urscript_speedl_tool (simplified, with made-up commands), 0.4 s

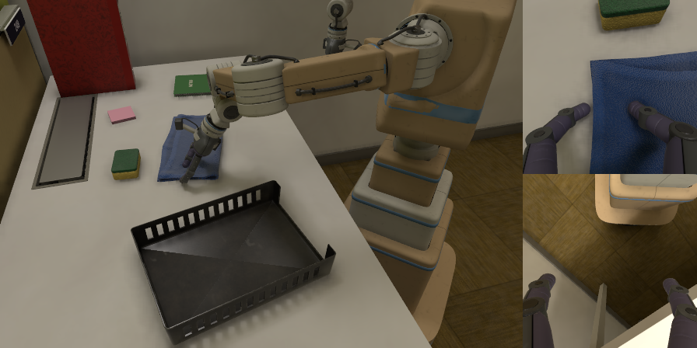R 239 599 1231, 0 100 0, -50 0 -87, 126, tips 0 -74 146, 0 74 147. L -201 655 807, -53 85 -2, -4 -1 100, 45, tips 0 30 145, 0 -31 147. Camera 672, 0 64 77, 100 0 0

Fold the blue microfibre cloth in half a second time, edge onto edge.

right: speedl(in_tool([-0.001, 0.000, 0.000, 0.00, 0.00, 0.00]), a=5)
right: rq_move(0)
right: set_thumb([0.000, 0.000, 0.000])
right: set_index([0.000, 0.000, 0.000])
left: speedl(in_tool([0.001, 0.014, -0.001, 0.00, 0.00, 0.00]), a=5)
left: rq_move(199)
left: set_thumb([0.000, -0.023, -0.004])
left: set_index([0.000, 0.031, -0.005])
